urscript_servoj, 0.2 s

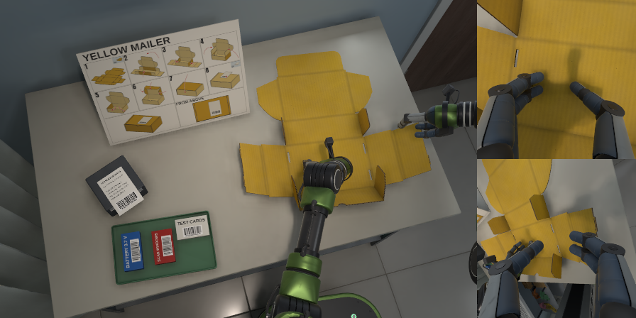R joints 18 16 85 65 -94 94, 598 -224 952, 20 37 -91, -21 -89 -41, 40, tips 0 -29 145, 12 28 147, -12 27 146. L joints -23 7 81 27 -55 95, 570 8 823, 43 10 -90, 4 -99 -10, 40, tips 0 29 145, 12 -27 146, -12 -28 147. Torso joints 705. Base. Camera 158 316 2144, 33 -6 -94, -14 -99 1
servoj([0.3143, 0.2773, 1.4856, 1.1321, -1.6435, 1.6426]) # right
rq_move(174) # right
set_thumb([0.000, -0.029, 0.145]) # right
set_index([0.012, 0.028, 0.147]) # right
set_middle([-0.012, 0.027, 0.146]) # right
servoj([-0.4001, 0.1218, 1.4135, 0.4786, -0.9618, 1.6644]) # left
rq_move(174) # left
set_thumb([0.000, 0.029, 0.145]) # left
set_index([0.012, -0.027, 0.146]) # left
set_middle([-0.012, -0.028, 0.147]) # left
set_torso([0.705])
set_base([0.000, 0.000, 0.0000])

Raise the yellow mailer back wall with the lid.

servoj([0.1019, 0.4511, 1.2573, 0.8610, -1.5865, 1.6053]) # right
set_thumb([0.000, -0.030, 0.145]) # right
set_index([0.012, 0.028, 0.146]) # right
servoj([-0.4061, 0.1288, 1.3866, 0.4666, -0.9560, 1.6692]) # left
rq_move(150) # left
set_thumb([0.000, 0.041, 0.147]) # left
